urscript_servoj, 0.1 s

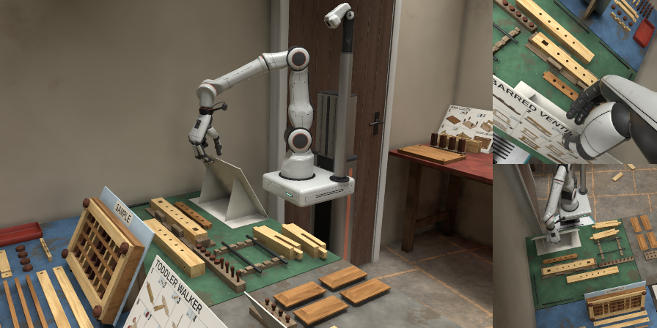R joints 29 -4 119 -15 69 -53, 399 -178 1037, -50 -2 -87, 87 3 -50, 28, tips 21 42 177, 34 91 178, 9 91 178, -14 57 93, -30 56 84. Torso joints 523. Base. Camera 1351 1583 1595, -52 -81 -29, -84 54 0
servoj([0.5118, -0.0672, 2.0771, -0.2579, 1.2026, -0.9184])
rq_move(203)
set_thumb([0.021, 0.042, 0.177])
set_index([0.034, 0.091, 0.178])
set_middle([0.009, 0.091, 0.178])
set_ring([-0.014, 0.057, 0.093])
set_little([-0.030, 0.056, 0.084])
set_torso([0.523])
set_base([0.000, 0.000, 0.0000])

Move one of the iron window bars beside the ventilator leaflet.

servoj([0.5039, -0.0595, 2.0380, -0.2736, 1.2443, -0.9210])
set_middle([0.009, 0.090, 0.178])
set_ring([-0.014, 0.057, 0.094])
set_little([-0.029, 0.056, 0.084])
